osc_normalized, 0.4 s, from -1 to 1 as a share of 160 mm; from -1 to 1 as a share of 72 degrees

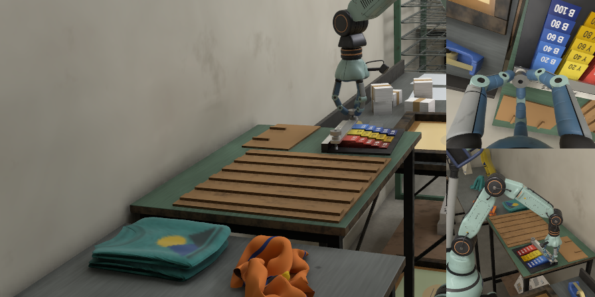R 415 -184 64, -1 0 -100, 18 98 0, 24, tips 0 -20 146, 18 9 146, -17 11 146. Base. Camera -210 1828 559, 45 -85 -27, -89 -45 -7

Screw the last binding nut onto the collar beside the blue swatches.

[0.003, -0.002, 0.003, -0.010, -0.003, -0.716, 0.87, 0.000, 0.000, 0.000, -0.006, 0.007, 0.005, -0.004, -0.007, -0.002, 0.000, 0.000, 0.000]
